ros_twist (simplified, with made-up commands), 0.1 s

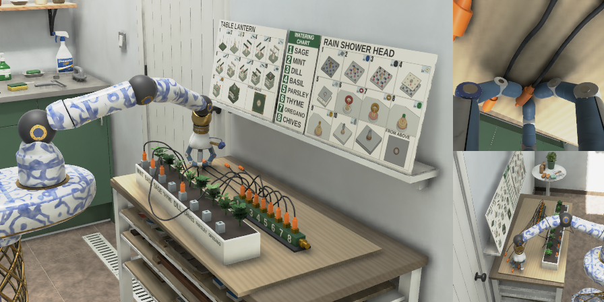R 668 94 863, 0 10 -99, -100 1 0, 18, tips 0 -19 133, 14 8 132, -14 9 133. Base. Camera -369 -1752 1623, 51 80 -31, 85 -53 0

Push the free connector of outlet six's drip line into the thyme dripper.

twist: {linear: {x: 0.000, y: 0.000, z: 0.000}, angular: {x: 0.00, y: 0.00, z: 0.00}}
gripper: {position: 0.016}
thumb: {thumb_x: 0.000, thumb_y: 0.000, thumb_z: 0.000}
index: {index_x: -0.016, index_y: -0.002, index_z: 0.002}
middle: {middle_x: 0.000, middle_y: 0.000, middle_z: 0.000}
cmd_vel: {linear: {x: 0.000, y: 0.000}, angular: {z: 0.00}}
